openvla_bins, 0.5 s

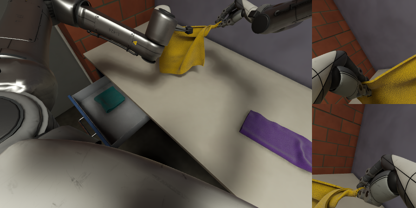R 283 -356 576, -46 8 89, 0 -100 9, 0, tips 18 46 134, 25 61 136, 7 59 137, -11 52 131. L 43 -331 577, 9 -1 100, 7 100 0, 0, tips 17 -42 136, 25 -54 136, 6 -56 137, -11 -52 132. Base. Head 22 58. Camera 1431, 0 -53 -85

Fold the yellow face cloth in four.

125 139 115 128 128 128 0 128 128 128 128 128 128 128 128 128 128 128 128 132 124 130 129 136 140 0 128 128 128 128 128 128 128 128 128 128 128 128 128 128 128 128 128
